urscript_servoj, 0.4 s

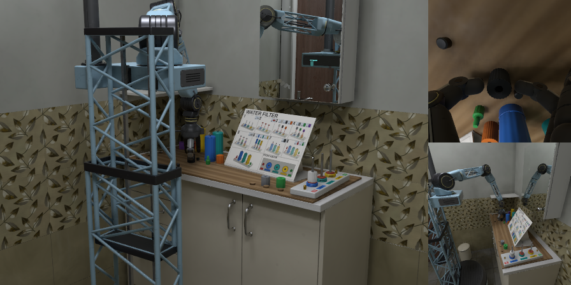R joints -38 75 -14 89 40 22 -37, 654 310 892, -1 0 -100, 84 54 -1, 48, tips 0 -37 157, 30 119 162, 0 34 160, -30 124 157. Torso joints 854. Base. Camera -1349 -1188 1493, 81 55 -20, 56 -83 0
servoj([-0.6669, 1.3038, -0.2526, 1.5506, 0.7038, 0.3899, -0.6444])
rq_move(175)
set_thumb([0.000, -0.037, 0.157])
set_index([0.030, 0.119, 0.162])
set_middle([0.000, 0.034, 0.160])
set_ring([-0.030, 0.124, 0.157])
set_torso([0.854])
set_base([0.000, 0.000, 0.0000])

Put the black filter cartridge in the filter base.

servoj([-0.6686, 1.3097, -0.2535, 1.5428, 0.7032, 0.3916, -0.6406])
rq_move(202)
set_thumb([0.000, -0.028, 0.157])
set_index([0.030, 0.124, 0.157])
set_middle([0.000, 0.027, 0.160])
set_base([0.000, 0.000, -0.0001])
